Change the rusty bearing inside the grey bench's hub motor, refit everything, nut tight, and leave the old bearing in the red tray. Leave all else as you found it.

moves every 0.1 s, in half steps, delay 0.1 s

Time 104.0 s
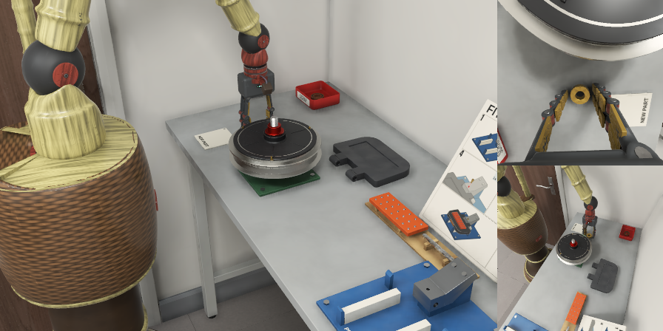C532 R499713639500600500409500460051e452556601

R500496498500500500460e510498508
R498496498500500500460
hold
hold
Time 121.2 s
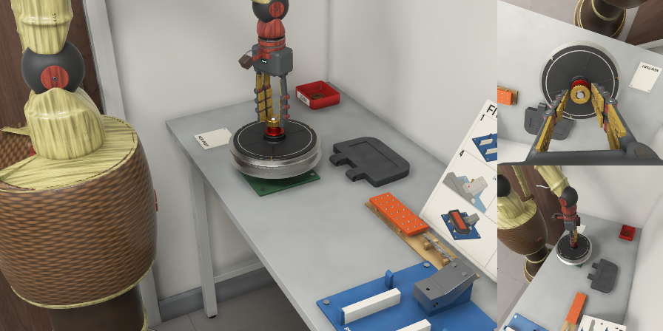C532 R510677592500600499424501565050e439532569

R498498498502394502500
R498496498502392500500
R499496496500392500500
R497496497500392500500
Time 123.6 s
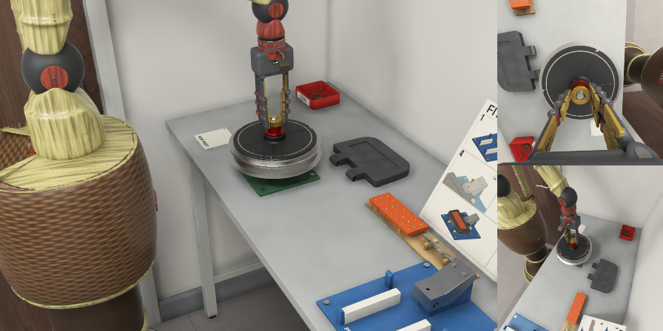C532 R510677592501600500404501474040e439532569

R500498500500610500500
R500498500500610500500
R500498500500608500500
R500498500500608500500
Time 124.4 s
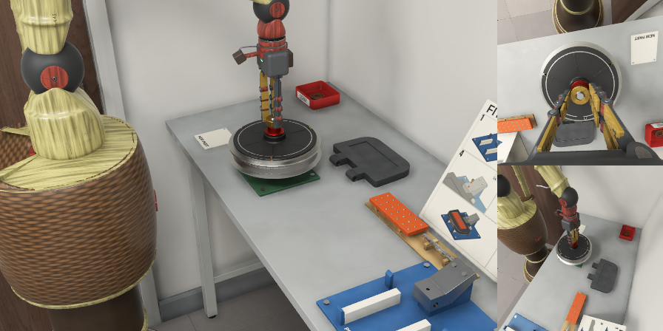C532 R509677592499600499479501598040e440533569

R502498500500608498500
R502498500500608498500
R502498500498608498500
R502498498498608498500
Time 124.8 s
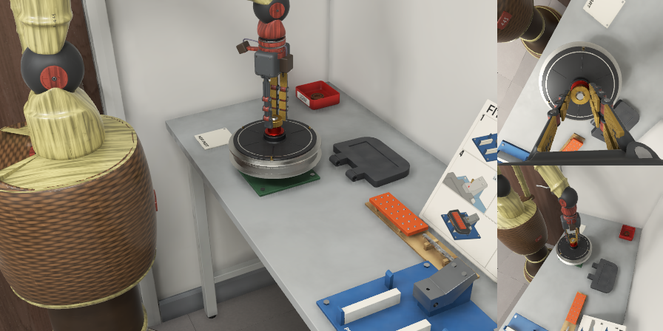C532 R509677592499600500557500582040e440533569

R502498498498608500500
R502498498500608500500
R502498498500608500500
R502498498500610500500
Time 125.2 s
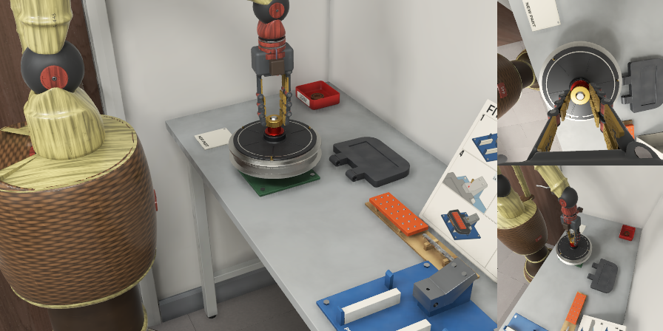C532 R509677592500600500599500516040e440533569

R500498498498610500500
R500498498498606500500
R500498498500590500500
R499498496500570500510
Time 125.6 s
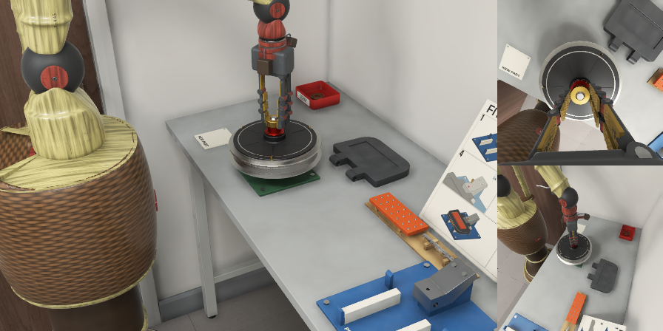C532 R510677592499600500579500439040e440533569

R499498496500544500500
R500498498500522500500
R500498498500510500500
hold
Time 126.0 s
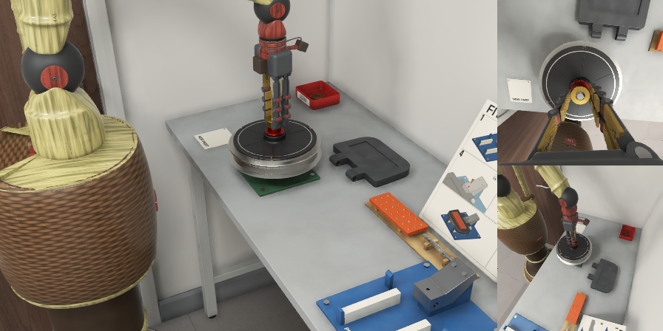C532 R510677592499600500552500415040e440533569

R497496497
hold
hold
hold
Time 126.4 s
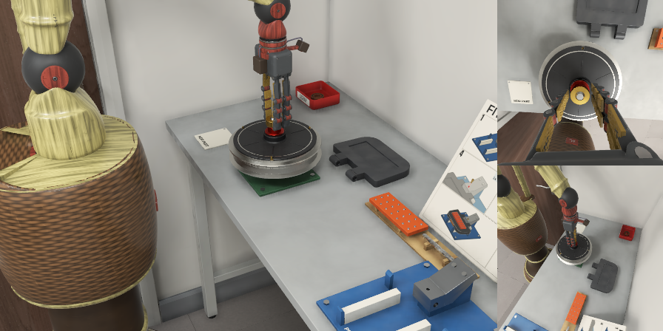C532 R510677592499600500551500414050e440533569

hold
R500498498502468500500
R498498498502434500500
R498496498500412500500
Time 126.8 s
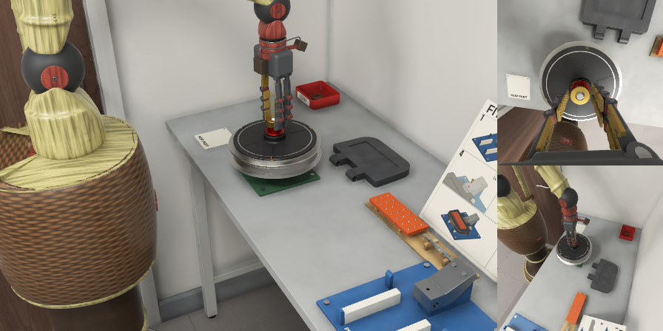C532 R510677592499600501564501423050e440533569

R498496498500398498500
R500496498502392500500
R497498497500392500500
R499496496500394500500
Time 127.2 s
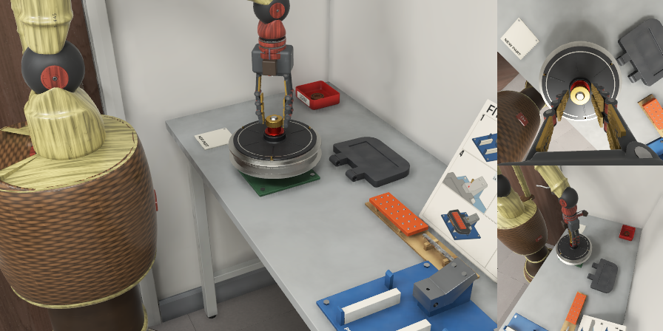C532 R510677592500600500599500489050e440533569

R498496498500394500500
R500496498502392500500
R497498497502392500500
R497498497500392500500
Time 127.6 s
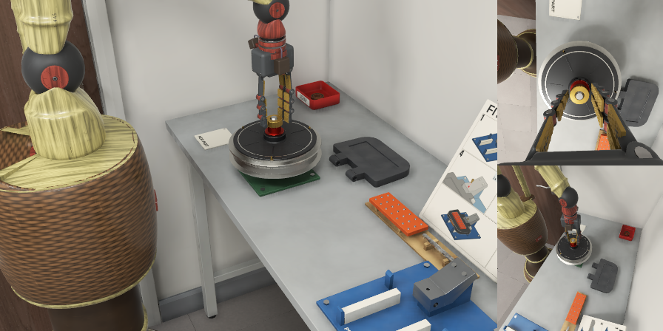C532 R510677592500600500577500564050e440533569

R500496498500392500500
R500496498500392500500
R500498498500392500500
R498498498500392500500
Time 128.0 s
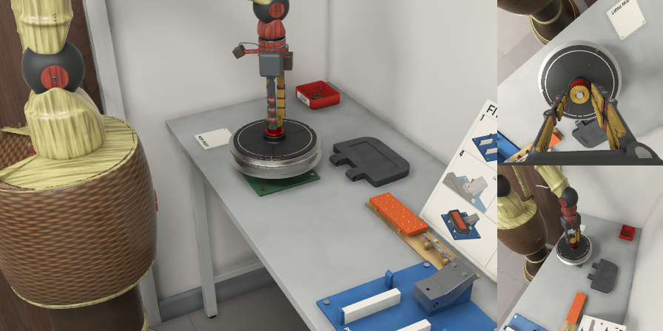C532 R510677592500600500506500600050e440533569

R497496497500392500500
R497496497500392500500
R500496498500392500500
R500498498500392500500
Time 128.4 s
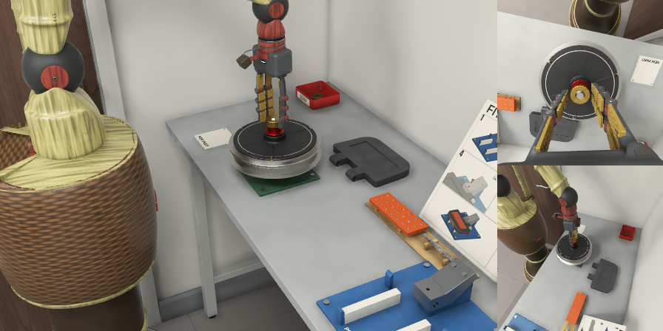C532 R510677592500600500432501573050e440533569

R498498498500392500500
R497498497500394500500
R497496497500394500500
R500496498502392500500
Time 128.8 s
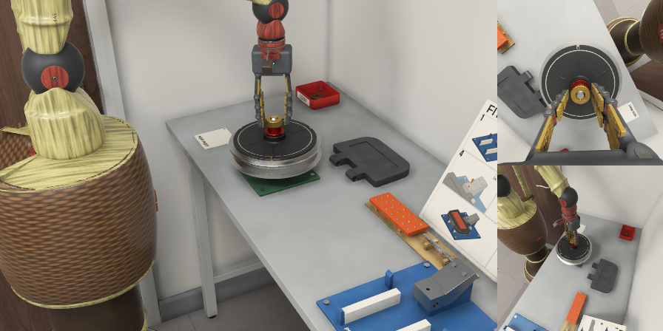C532 R510677592501600500400501501050e440533569

R500496498502392502500
R500496498500392500500
R498498498500392500500
R498498498500392500500
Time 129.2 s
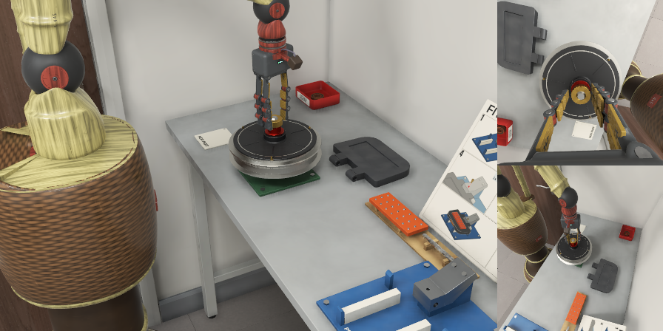C532 R510677592500600500431500428050e440533569

R497496497502396500500
R497496497502410500500
R497498497500430500460
R500498498500456500460
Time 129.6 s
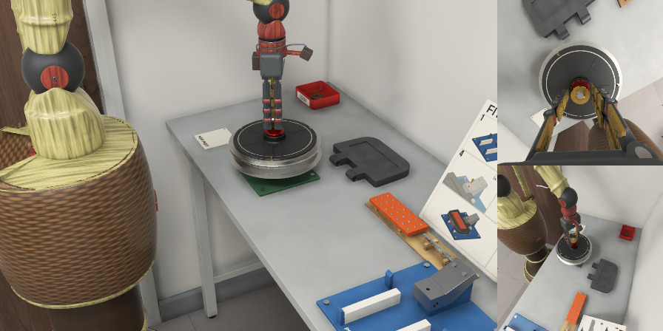C532 R510677592500600500495500400050e440533569

R500496498500476500460
hold
R498496498500504500460
R498498498500532500490
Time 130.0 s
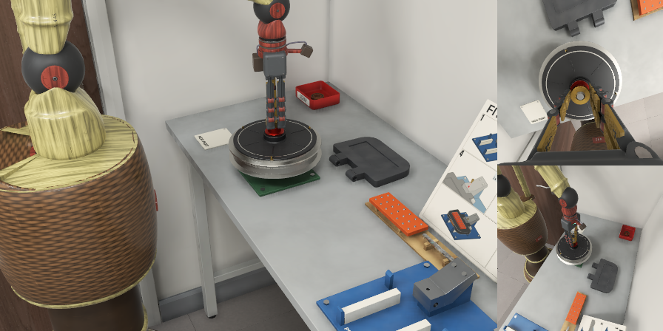C532 R510677592500600500511500401040e440533569

R498498498500562500490
R498498498500586500490
R498498498500602500500
R498498498500608500500
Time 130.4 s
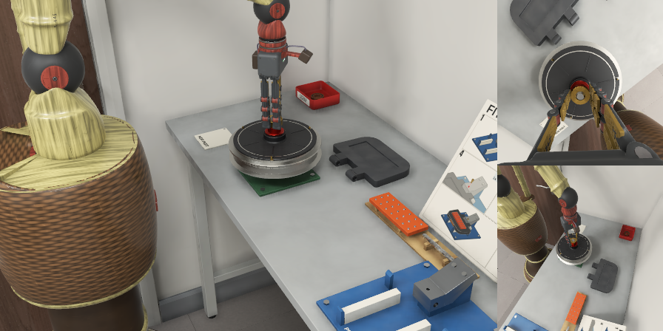C532 R510677592500600500462500408040e440533569

R498498498500608500500
R498498500500608500500
R498498500500608500500
R498498500500608500500
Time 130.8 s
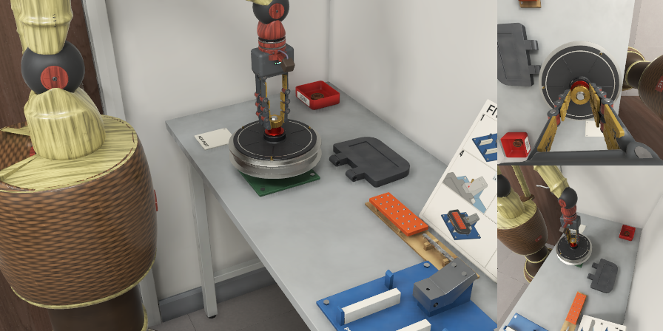C532 R510677592500600500407500464040e440533569

R498498500500608500500
R498498500500608500500
R500498500500610500500
R500498500500610500500
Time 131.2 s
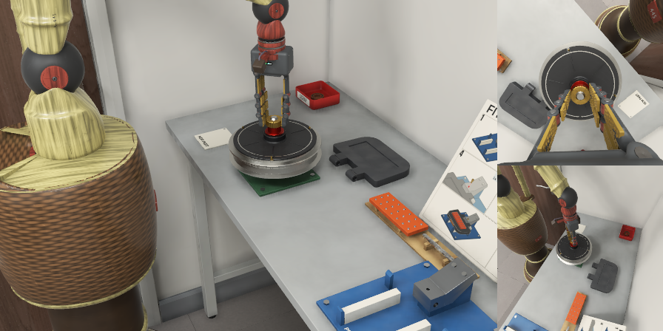C532 R510677592500600500410500543040e440533569

R500498502500608500500
R500498500500608498500
R500498500500608498500
R502498500500608498500
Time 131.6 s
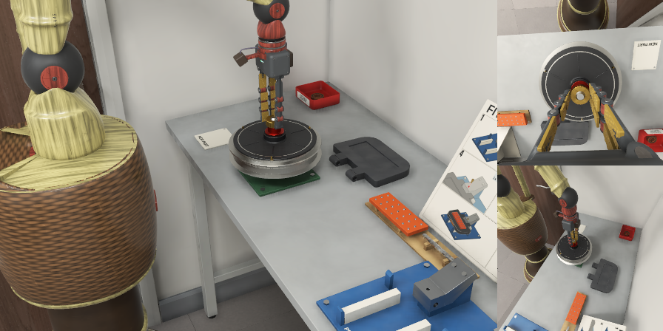C532 R509677592499600500469500595040e440533569

R502498500500608498500
R502498500500608498500
R502498500498608498500
R502498500498610498500
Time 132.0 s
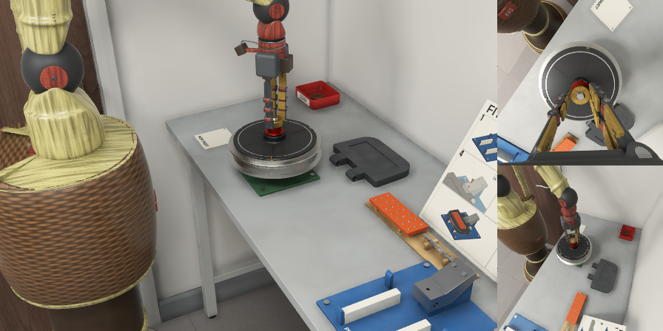C532 R509677592499600500548500588040e440533569

R502498500498610500500
R502498498500608500500
R502498498500608500500
R502498498500608500500
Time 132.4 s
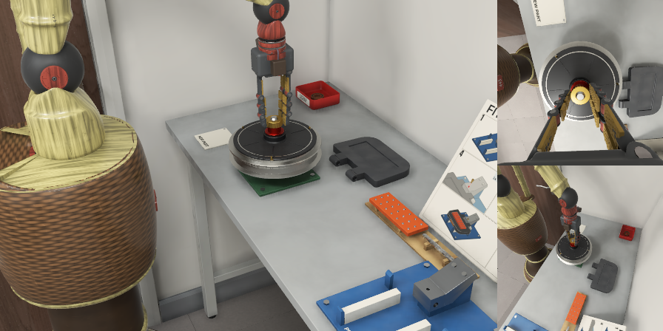C532 R509678592499600500597500525040e440533569

R502498498498608500500
R502498498498608500500
R500498498500606500500
R499498496500590500500
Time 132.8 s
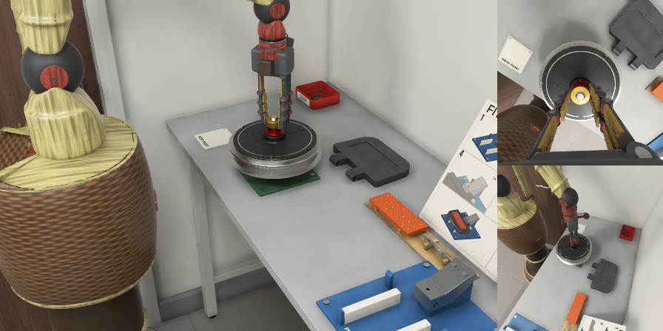C532 R510678592499600500585501448040e440533569

R499498496500570500510
R499496496500546500500
R500496498500524500500
hold
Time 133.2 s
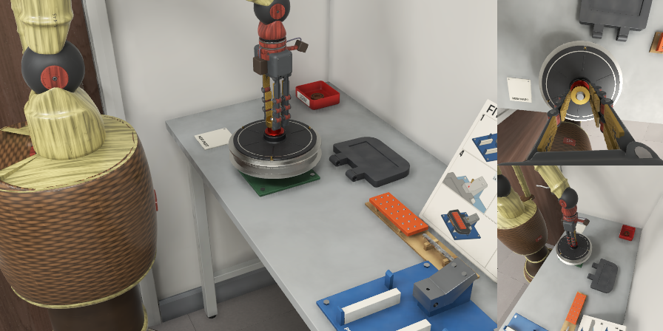C532 R510678592499600500553501415040e440533569

R497496497500502500500
R497498497
hold
hold
hold
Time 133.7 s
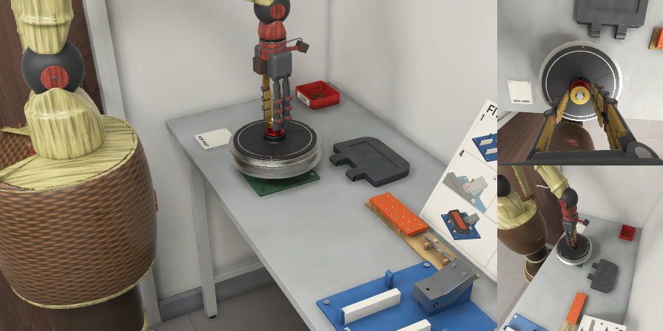C532 R510678592499600500551501414050e440533569

R498496498500468498500
R498496498500434500500
R498496498500410500500
R500498498502396500500
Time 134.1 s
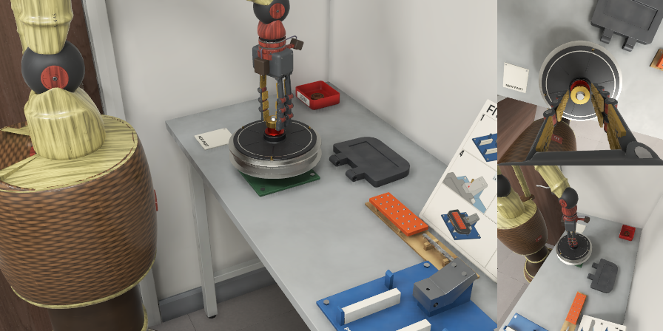C532 R510677592499600500576500435050e440533569

R499498496502390500500
R497498497500390500500
R498496498500390500500
R498496498500390500500
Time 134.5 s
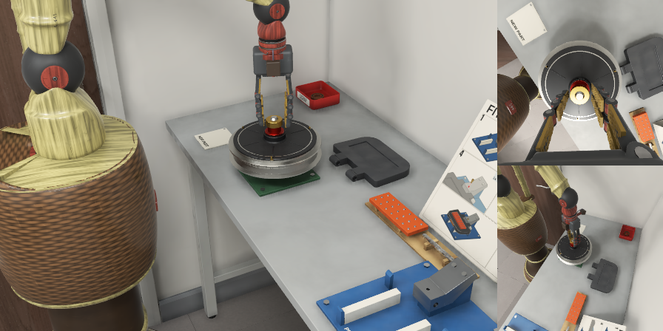C532 R510678592500600500599500511050e440533569

R500496498500392500500
R499498496500392502500
R499498496500390502500
R498496498502390500500
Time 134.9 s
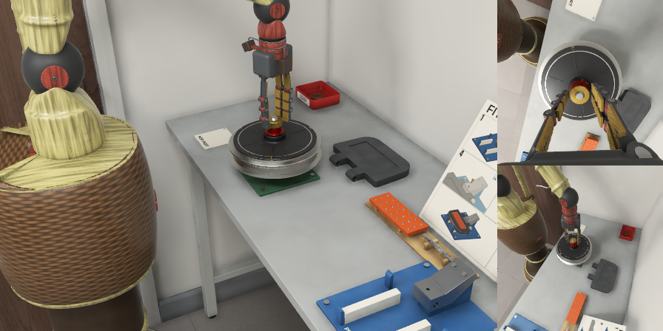C532 R510678592499600499560501580050e440533569

R498496498502390500500
R497496497500394500500
R499498496500408500500
R500498498500428500460
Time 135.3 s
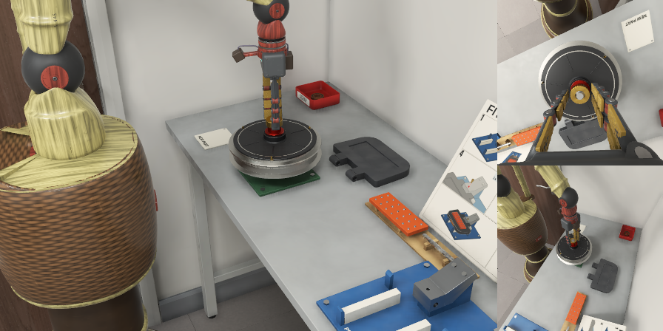C532 R510678592500600499484501599050e440533569

R500498498500454500460
R498496498500476500460
hold
R497496497502504500460
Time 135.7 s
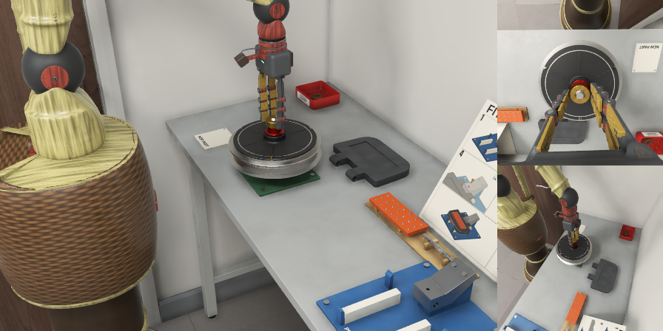C532 R510678592500600499455501589043e440533569

R498498498502528500460
R498498498500556500500
R498498498500578500500
R498498498500590500500
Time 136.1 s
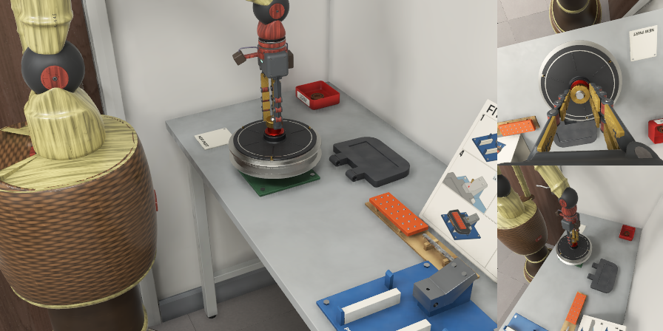C532 R510678592500600500482500598040e440533569

R498498498500594500500
R498498498500596500500
R498498498500596500500
R498498500498596500500
